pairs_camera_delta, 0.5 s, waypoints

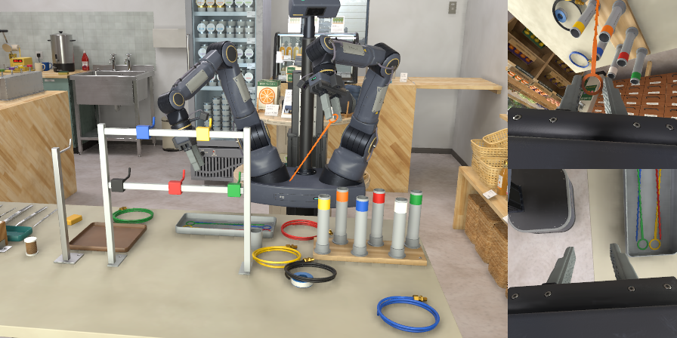R -183 -14 1776, 37 90 21, -11 27 -96, 48. L 225 -149 1521, 12 93 -35, 75 15 64, 29. Base. Camera 632, 0 -96 -27

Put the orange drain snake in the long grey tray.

R: position x=+0 y=+0 z=+0 rotation rx=+0.1 ry=+0.0 rz=+0.0 | L: position x=-53 y=+84 z=+39 rotation rx=+21.3 ry=-19.1 rz=+17.4 grip=-7 | base forward=+0 left=+0 turn_left=+0.0
